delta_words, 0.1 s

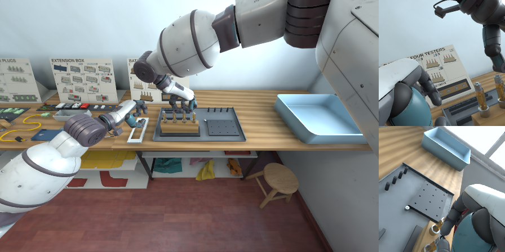R -24 389 483, 1 100 1, 100 -1 -4, 1, tips 24 43 134, 27 72 136, 9 56 78. L -217 410 471, 39 80 45, -7 51 -85, 10, tips 24 -36 133, 26 -80 135, 9 -54 93. Base. Head 0 45. Camera 543, 0 71 71, 100 0 0

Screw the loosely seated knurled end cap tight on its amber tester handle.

R right 1 ccw 17 open 4t500497500i499504500m500499503 L right 0 open 1t500500500i500500500m500500500 B500500500
